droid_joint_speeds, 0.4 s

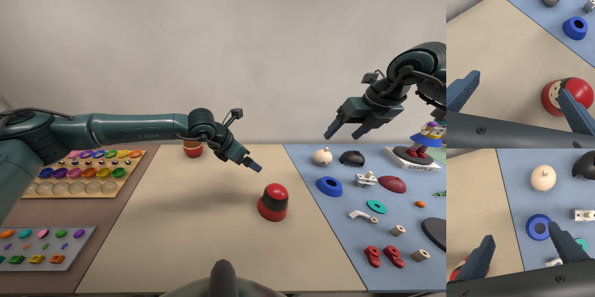R joints 94 65 -71 99 -96 96 32, 507 -363 1024, 35 -1 -94, -1 -100 0, 75. L joints 96 24 -95 102 -102 47 25, 494 -74 946, 34 -59 -73, -86 -50 0, 110. Torso joints 312. Base. Head 0 36. Camera 117 0 1256, 81 0 -59, 0 -100 0

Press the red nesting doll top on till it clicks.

[0.00, 0.00, 0.00, 0.00, 0.00, 0.00, 0.00, 0.31, 0.00, -0.07, -0.01, 0.07, -0.12, 0.02, 0.18, 0.00, 0.000, 0.000, 0.000, 0.000, 0.00, 0.00]
